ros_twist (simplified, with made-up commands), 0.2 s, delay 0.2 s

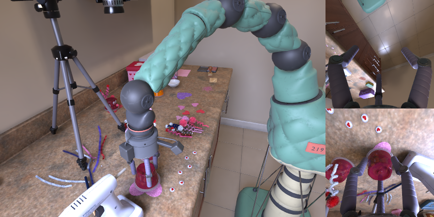R 537 -553 54, 0 0 -100, 77 63 0, 62. L 492 -63 292, 0 0 -100, 0 100 0, 102. Camera 877 -346 482, -80 -35 -48, -38 93 -4

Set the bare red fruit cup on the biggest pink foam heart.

right_twist: {linear: {x: 0.002, y: -0.001, z: -0.043}, angular: {x: 0.00, y: 0.00, z: 0.00}}
right_gripper: {position: 0.058}
left_twist: {linear: {x: 0.000, y: 0.000, z: 0.000}, angular: {x: 0.00, y: 0.00, z: 0.00}}
left_gripper: {position: 0.102}
